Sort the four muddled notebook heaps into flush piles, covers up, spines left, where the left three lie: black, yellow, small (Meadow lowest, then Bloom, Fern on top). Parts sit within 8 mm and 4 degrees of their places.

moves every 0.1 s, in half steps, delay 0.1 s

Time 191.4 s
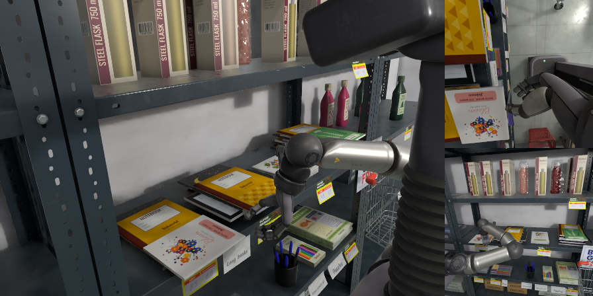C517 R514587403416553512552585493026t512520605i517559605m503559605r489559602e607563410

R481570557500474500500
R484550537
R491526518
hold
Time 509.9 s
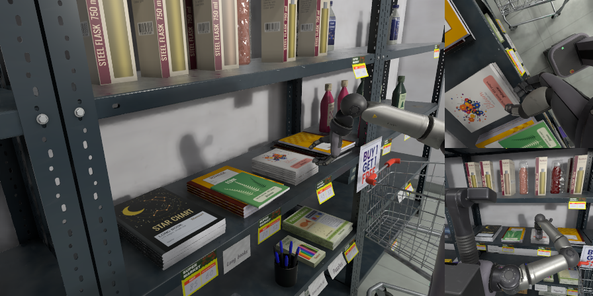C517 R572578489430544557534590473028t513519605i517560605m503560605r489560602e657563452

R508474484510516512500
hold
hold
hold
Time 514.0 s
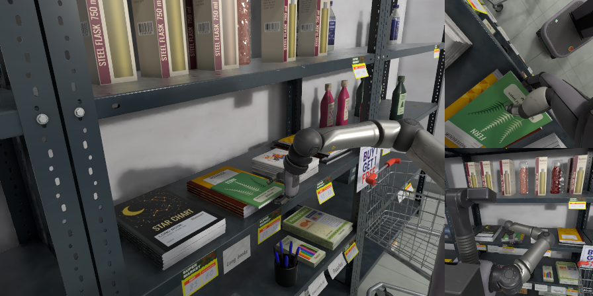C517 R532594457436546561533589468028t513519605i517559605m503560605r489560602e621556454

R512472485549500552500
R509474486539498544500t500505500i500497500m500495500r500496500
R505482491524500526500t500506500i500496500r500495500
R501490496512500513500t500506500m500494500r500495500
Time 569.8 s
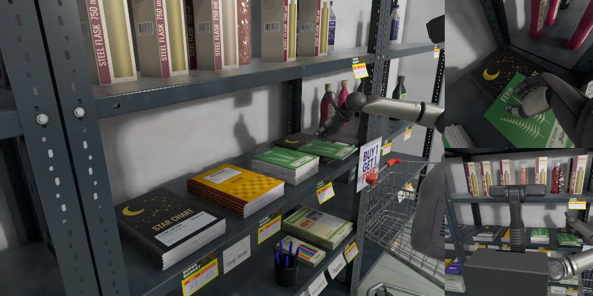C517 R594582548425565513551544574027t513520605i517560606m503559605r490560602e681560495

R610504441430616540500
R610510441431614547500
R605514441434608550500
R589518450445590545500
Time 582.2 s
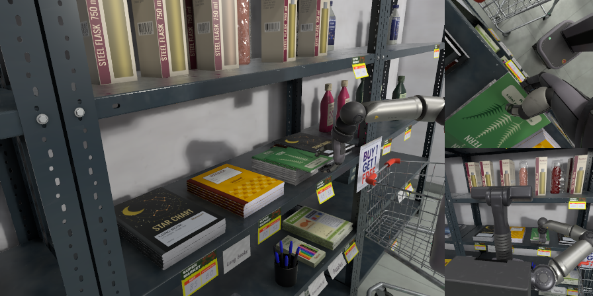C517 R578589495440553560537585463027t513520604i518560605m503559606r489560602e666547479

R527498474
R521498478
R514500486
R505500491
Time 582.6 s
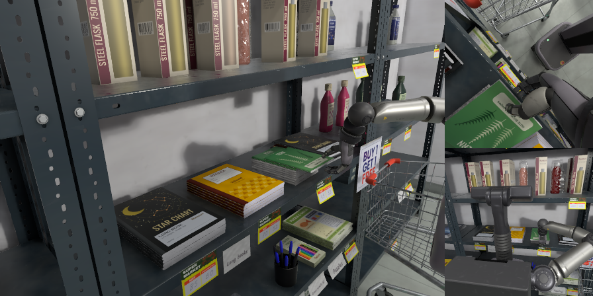C517 R583588491440553560537585463027t513520604i518560605m503559606r489560602e670548478

hold
hold
R500490478497486497500
R498482461496472494500
R480476463494462493500
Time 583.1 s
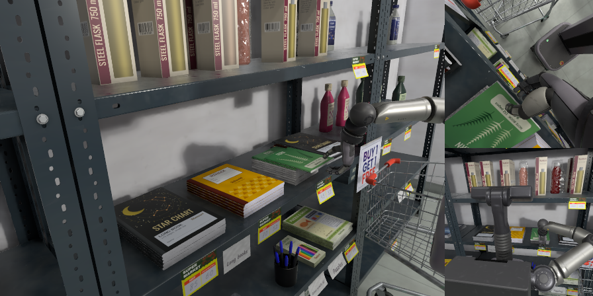C517 R583588490439553559538585463027t513520604i518560605m503559606r489560602e671548478

R461476479496462494500
R451482505497472497500
R453490523
R460496534
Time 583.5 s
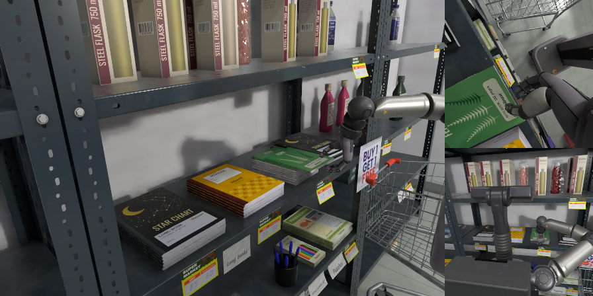C517 R578585485430557544548582470027t513520604i518560605m503559606r489560602e668546478

R461498537i500499500
R463498535
R465498532
R473498526
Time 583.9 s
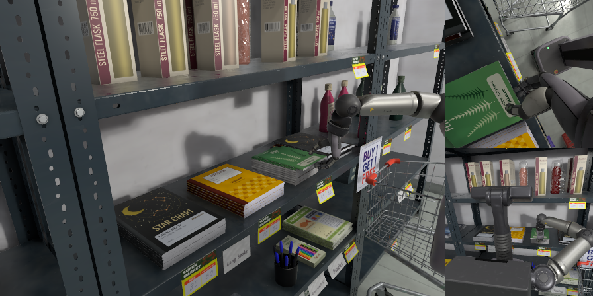C517 R571584492429557542549582471027t513520604i518560605m503559606r489560602e662545479

R480498518
hold
hold
R505492493
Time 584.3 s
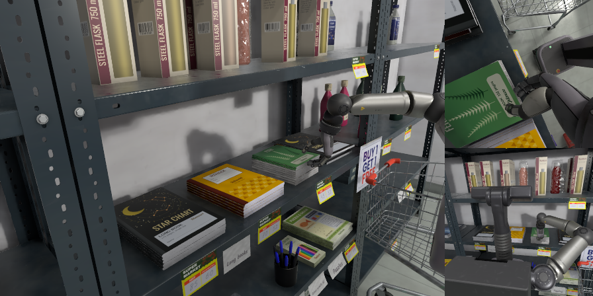C517 R567584496429557542549582471027t513520604i518560605m503559606r489560602e658544479

R512484485502502501500i500498500
R521464472507512511500i500499500
R528444459516526521500
R528430453523536530500i500501500
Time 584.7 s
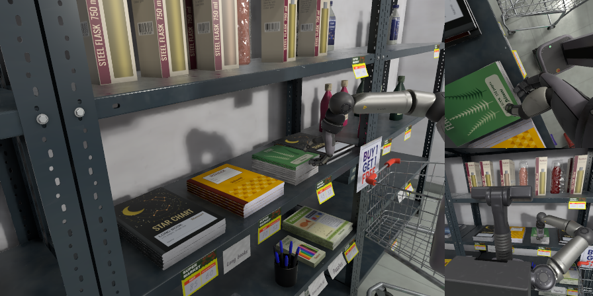C517 R569582494429556544547583471026t513520604i518558605m503559606r489560602e660544478

R526432454526540533500
R515452467519528524500
hold
hold
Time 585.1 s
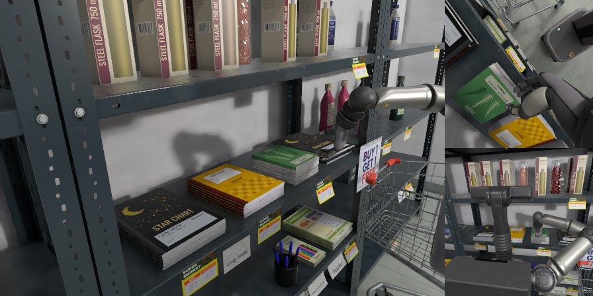C517 R573572488432538563528593475027t513520604i518559605m503559606r489560602e666540475

hold
R499498497500500500500
Re498508506
Re494524517
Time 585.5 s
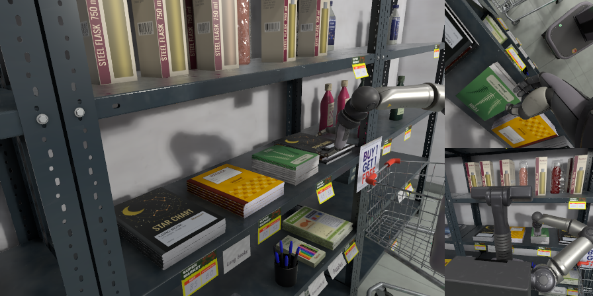C517 R574570487433534566524594476027t513520604i518559605m503559606r489560602e667539474

Re488542527
Re484552530
Re481554529
Re479556528
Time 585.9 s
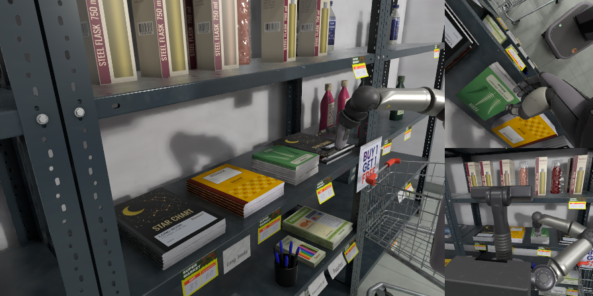C517 R574570487433534566524594476027t513520604i518559605m503559606r489560602e665545478

Re478554526
Re476554523
Re473554520
Re471556519
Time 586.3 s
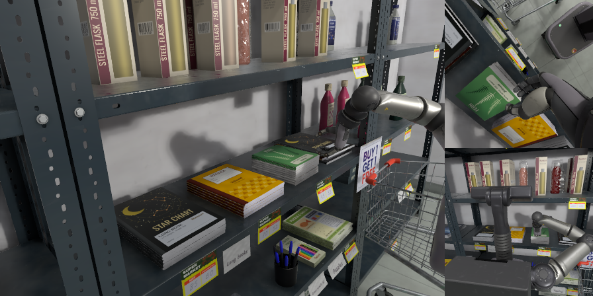C517 R574570487433534566524594476027t513520604i518559605m503559606r489560602e661554483

Re468554516
Re467554513
Re473544509
hold
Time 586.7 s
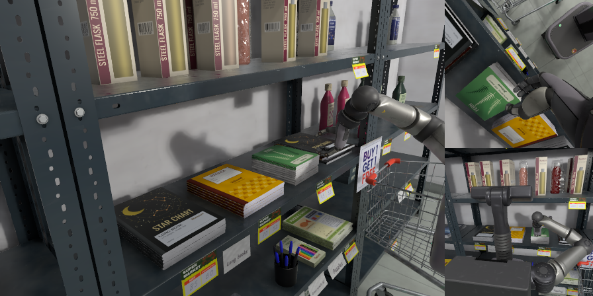C517 R574570487433534566524594476027t513520604i518559605m503559606r489560602e656564486

hold
hold
hold
B502500500
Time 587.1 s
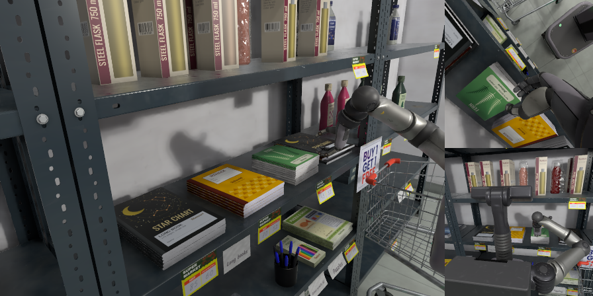C517 R574570487433534566524594476027t513520604i518559605m503559606r489560602e654567486

B511500500
R498500499 B526500500
B539499500
B543499500
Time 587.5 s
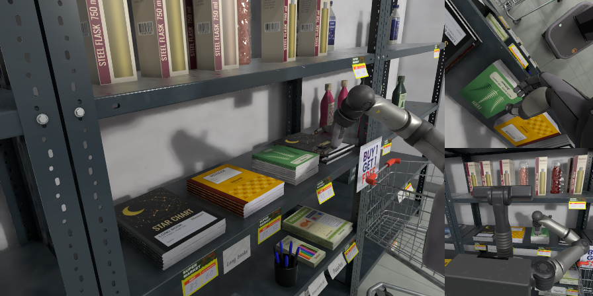C517 R571569489433534566524594476027t513520604i518559605m503559606r489560602e651567490

B536500500
B520500500
hold
hold
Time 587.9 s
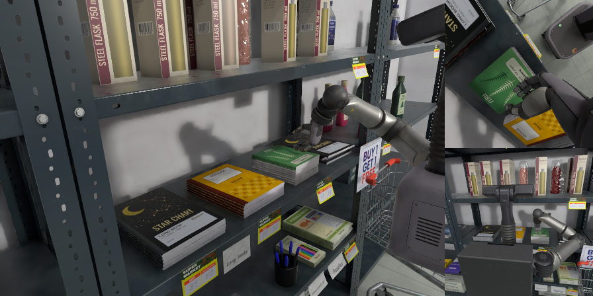C517 R559571502434535566525594475027t513520604i518559605m503559606r489560602e641567500

hold
hold
hold
hold
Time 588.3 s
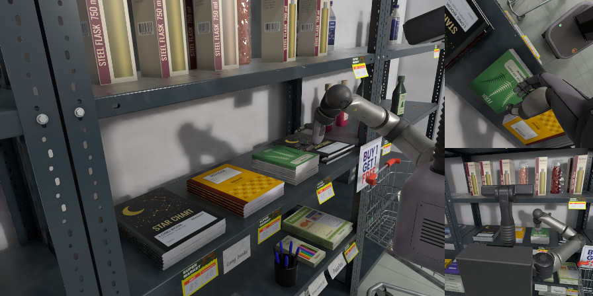C517 R560570501433534566524594476027t513520604i518559605m503559606r489560602e641567500

hold
R517508530525494503500e548500497
R535516566546488502500e586512492
R555522598554482488500e601516487
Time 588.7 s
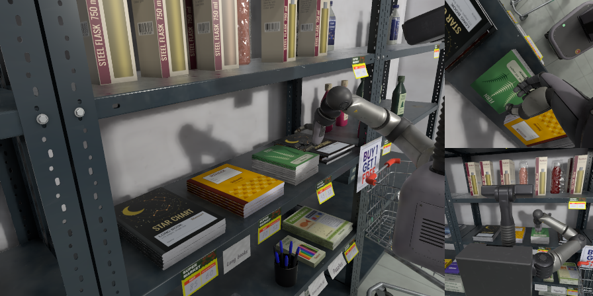C517 R561570503432529567524596483027t513520604i518559605m503559606r489560602e642567500

R563522611545478470500
R564522620537478452500
R565522629533476442500
R569520635529472434500
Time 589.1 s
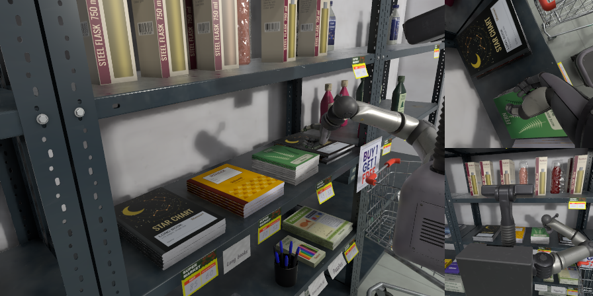C517 R572574523428524565541590512027t513520604i518559605m503559606r489560602e658569497

R572520638526468431500
R572522638525466428500
R572522638523462427500
R570522637522458429500
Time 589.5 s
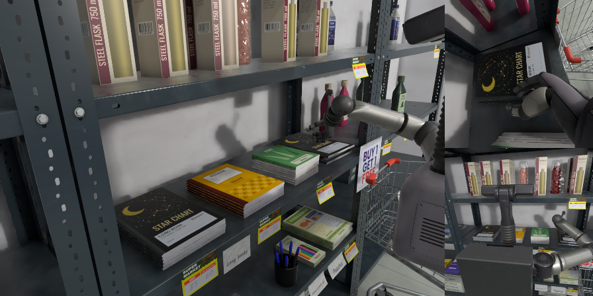C517 R585579546431544557569564535027t513520604i518559605m503559606r489560602e665570495

R569520635521456433500e504512500
R567520630522454440500
R563520624522454446500
R560520614521456455500
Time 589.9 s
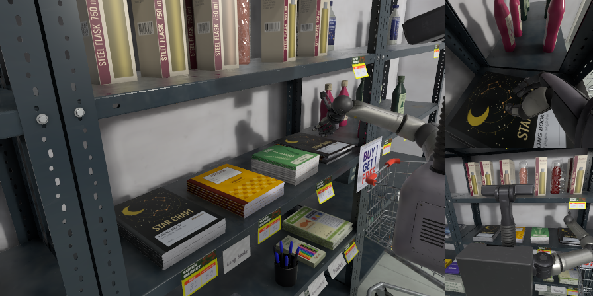C517 R597583569438564546575530560027t513520604i518559605m503559606r489560602e666572495

R552518601520460463500
R533522566515472478500
R515528533509486488500
R502528507
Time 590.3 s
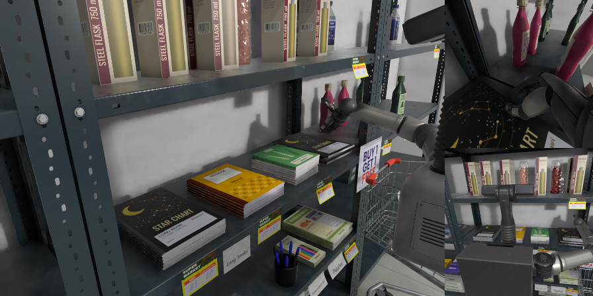C517 R606588585443572540564509576027t513520604i518559605m503559606r489560602e666572495

R498524499
R497516497
hold
hold
